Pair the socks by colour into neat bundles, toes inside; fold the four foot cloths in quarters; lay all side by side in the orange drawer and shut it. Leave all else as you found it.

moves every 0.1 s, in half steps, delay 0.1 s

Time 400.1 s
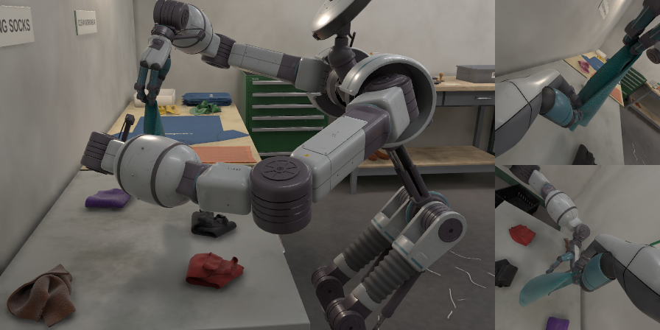C518 R434553575480598505477500403000t522552652i530570654m506568653e475530704 L434598562562549561573493432000t522451652i530430655m506433653e518579455

Lt501489496m500503499
Li499511496
Lt501488496
hold
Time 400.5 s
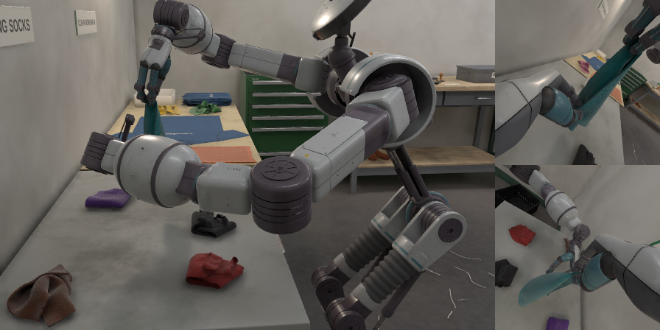C518 R434553575480598505477500403000t522552652i530570654m506568653e475530704 L434598562562549561573493432000t522451652i530431655m506433653e518579455

R500500502
R499502512500512500500 L502496498498492504500
R497504522500524500500 L504492498497486506500
R501504528500528498500e515484522 L508488497495482505500
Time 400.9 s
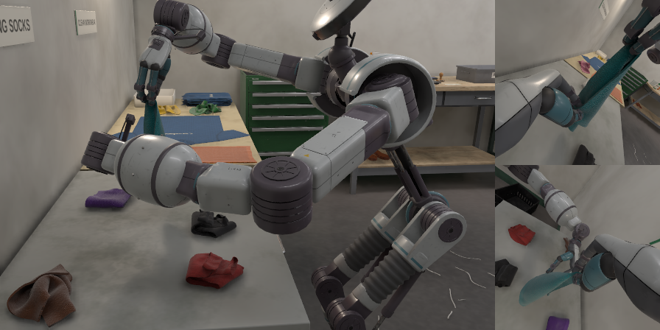C518 R434553577480598506471500404000t522552652i530570654m506568653e476529706 L434598562559551563576493435000t521451652i530431655m506433653e520578453

R500506532500528498500 L508488499495482505500
R498508534500528500500 L506488497493482507500
R496510534500528498500 L506490499493482509500
R498510534498528498500 L508490501491482509500
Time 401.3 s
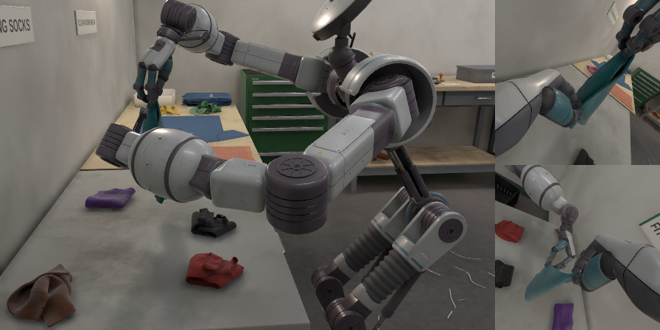C518 R434555584483598509452500412000t522552652i530570654m506568653e479527711 L435596562547556568584495446000t521450652i530431655m506433653e526574447

R500508536498526498500 L510488501491484507500
R499508538498526498500 L510486501489484507500
R499510540500526498500e517494524 L508486501489484509500
R497512542498526498500e519496526 L509486505487484508500
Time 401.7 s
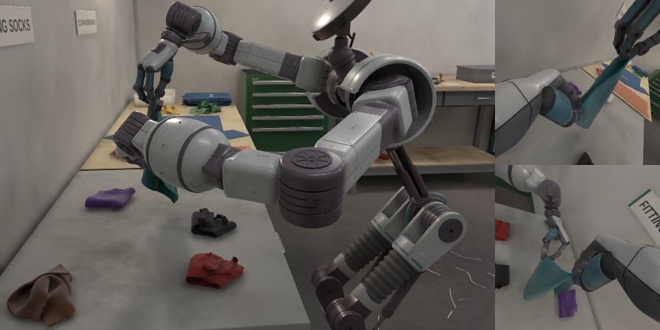C518 R434557592487599511435500424000t522552652i530570654m506568653e483527716 L437593562535564568590496457000t521450652i530431655m506433653e531568443

R499514542498524498500e519504528 L509486509485482508500
R501516544498524498500e520506531 L510484517481482510500
R502516547497524496500e522506531 L509484523479484510500
R502514549497524496500 L509480527477484509500
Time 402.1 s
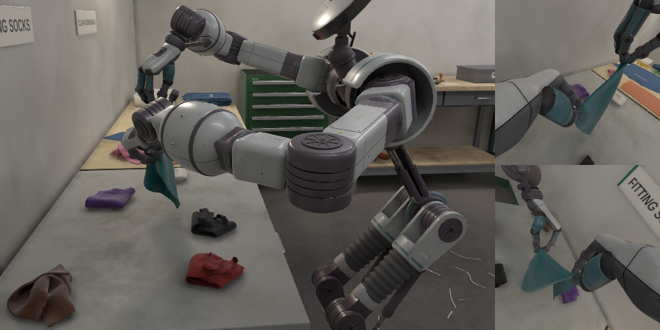C518 R434560601491599511422500437000t522552652i530570654m506568653e487528723 L438591564522574564595498469000t521450652i530431655m506433653e532559441

R504518551496524498500 L510482531477484507500e479452510
R506520553494522497500 L510482535475484507500
R505520555494522497500 L510482537475484507500
R503520555494522497500 L509482539473484507500
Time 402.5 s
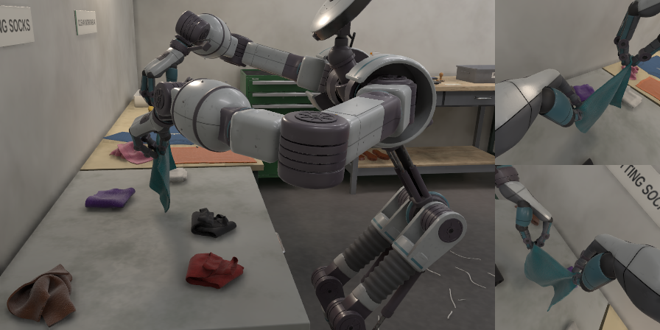C518 R435564612495600508413499451000t522552652i530570654m506568653e494532731 L440587571511585552598499481000t521450652i530431655m506433654e526550444

R503522555497520496500e534510536 L511484542473486505500
R505522555496518498500e538512539 L509484541475486503500
R507522557494518497500e542514539 L509486541475486503500
R507526559494518497500 L511484546474486501500
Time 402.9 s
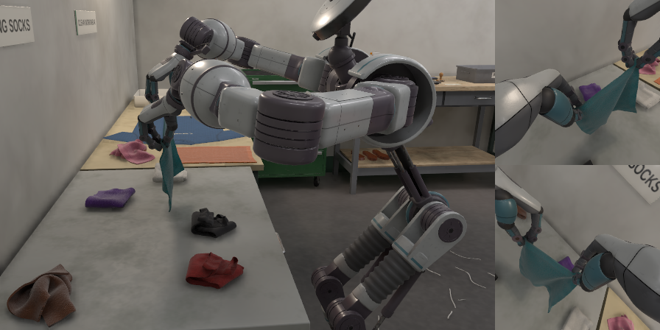C518 R436568624498600504406500465000t522552652i530570654m506568653e502535739 L441584578503593537600500493000t521450652i530431655m506433654e515541453

R507528561494516497500 L512486552474488501500
R507528561494516499500 L509486556474488501500e432446580
R508532563494516499500 L511490558474488499500e433444589
R510534566494514499500 L511486562474488499500e434444599
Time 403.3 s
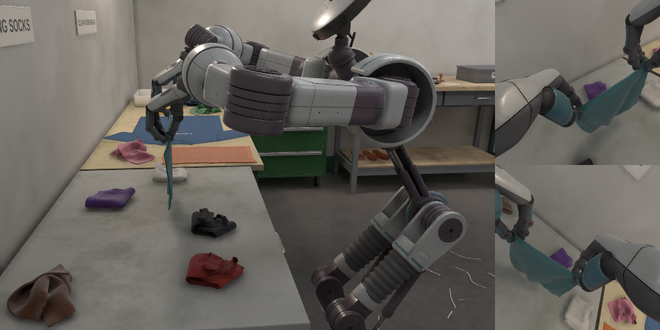C518 R438575637500600500403500477000t522552652i530570654m506568653e513540748 L443582589499598519600500502000t520450652i530431655m506433654e501531470

R509532561494512497500 L511488560476488499500e442448598
R505520539496508500500 L508492537484494498500
R502508514 L503498512
R500498496502500500500
